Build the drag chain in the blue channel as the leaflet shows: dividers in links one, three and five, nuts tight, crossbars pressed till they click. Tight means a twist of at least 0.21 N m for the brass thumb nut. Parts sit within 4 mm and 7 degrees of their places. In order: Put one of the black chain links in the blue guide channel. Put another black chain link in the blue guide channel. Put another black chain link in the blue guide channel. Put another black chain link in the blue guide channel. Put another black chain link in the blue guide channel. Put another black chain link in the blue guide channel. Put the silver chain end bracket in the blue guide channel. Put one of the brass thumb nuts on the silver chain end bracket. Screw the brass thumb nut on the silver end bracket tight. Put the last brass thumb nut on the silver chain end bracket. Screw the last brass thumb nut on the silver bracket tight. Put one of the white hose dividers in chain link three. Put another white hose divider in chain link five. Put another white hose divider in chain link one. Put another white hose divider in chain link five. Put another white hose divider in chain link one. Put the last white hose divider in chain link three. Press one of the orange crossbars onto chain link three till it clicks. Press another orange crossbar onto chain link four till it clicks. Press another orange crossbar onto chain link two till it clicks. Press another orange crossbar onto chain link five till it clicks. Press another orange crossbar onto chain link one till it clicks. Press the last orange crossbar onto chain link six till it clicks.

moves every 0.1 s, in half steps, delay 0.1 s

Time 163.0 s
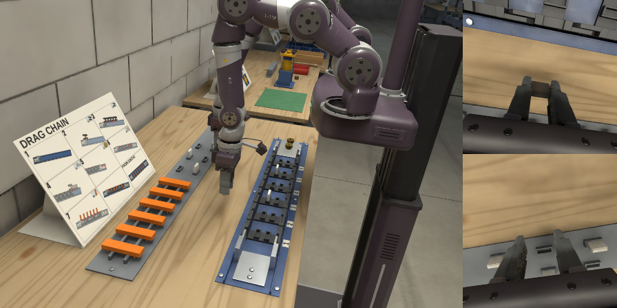C526 R496647565501600499475500403042e528529568 L511644485500600501474501403027e506517483

R407502531 L570500405
R422506526 L567504409e507516388
R446512518 L561512419e511528391
R469514510 L551522434e512534405
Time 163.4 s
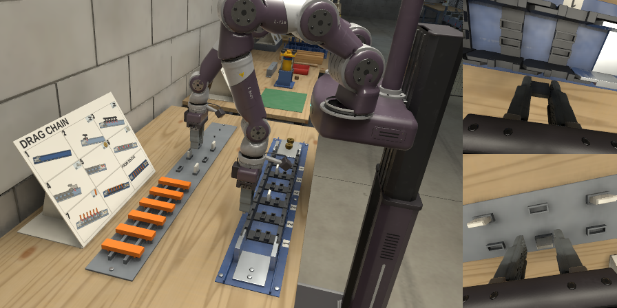C526 R477648571501600499475500403042e524541571 L525644466499600501474501403027e508521459

R488510505 L531526460
L513524487
L504520500
L502516502
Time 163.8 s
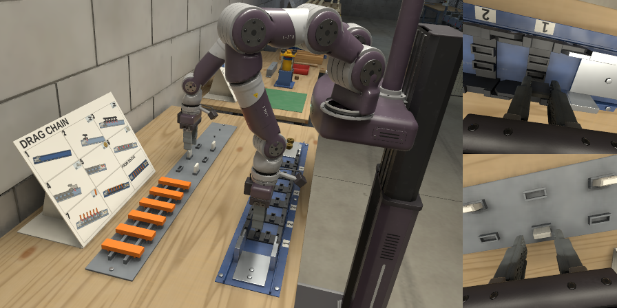C526 R474650571500600500475500403042e524543572 L530650459500600500474500403027e509527451

hold
L502502500
hold
hold
